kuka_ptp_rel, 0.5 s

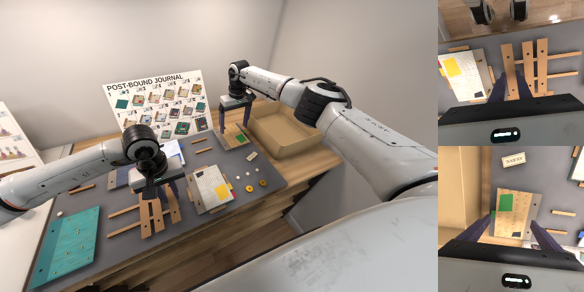R joints 83 23 -82 38 -98 88 -168, 636 -288 73, 0 0 -100, -5 100 0, 113. L joints 72 22 -82 104 -106 95 -97, 401 49 52, 0 0 -100, -6 100 0, 27. Torso joints 358. Base. Camera 145 -28 527, 64 -24 -73, -35 -94 0

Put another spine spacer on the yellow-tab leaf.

R: PTP_REL {A1 0.07, A2 0.14, A3 -0.03, A4 0.24, A5 0.01, A6 0.09, A7 -0.39}
L: PTP_REL {A1 2.80, A2 -12.20, A3 0.59, A4 -9.39, A5 1.47, A6 1.96, A7 2.18}
L: GRIP(16.8)
